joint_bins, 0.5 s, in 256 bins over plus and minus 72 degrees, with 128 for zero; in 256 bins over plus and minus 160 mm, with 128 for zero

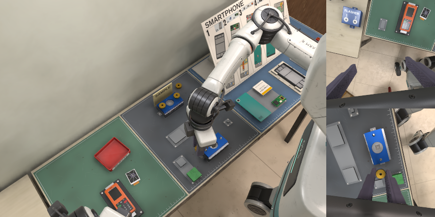R joints 104 15 -99 101 -78 82 -140, 400 -9 876, 1 0 -100, -69 72 0, 24. L joints -23 125 34 95 122 -93 23, 421 390 1035, 0 0 -100, 0 -100 0, 128. Torso joints 278. Base. Camera 246 396 1743, 32 -47 -83, -87 -48 -6

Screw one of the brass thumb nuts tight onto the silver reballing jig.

125 135 127 139 123 127 108 1 128 128 128 128 128 128 128 255 128 128 128 128
